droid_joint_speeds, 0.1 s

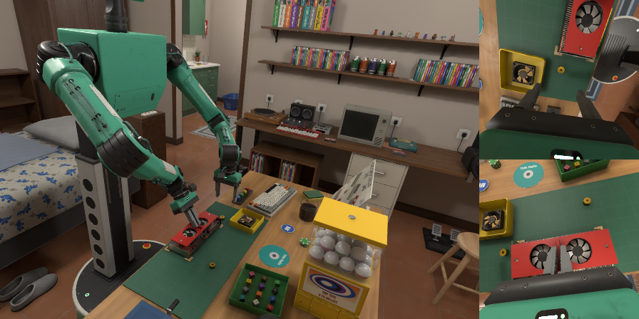R joints 67 16 -130 104 -164 72 126, 457 -57 75, 57 0 -82, 0 -100 0, 7. L joints 30 28 -58 99 39 -91 146, 488 128 112, 1 -1 -100, -100 -2 -1, 74. Torso joints 847. Camera 963 -808 773, -38 83 -41, 89 45 8

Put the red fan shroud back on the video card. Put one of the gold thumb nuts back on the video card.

[0.01, -0.06, -0.09, -0.07, 0.00, -0.06, 0.09, 1.00, 0.00, 0.00, 0.00, 0.00, 0.00, 0.00, 0.00, 0.33, 0.000]
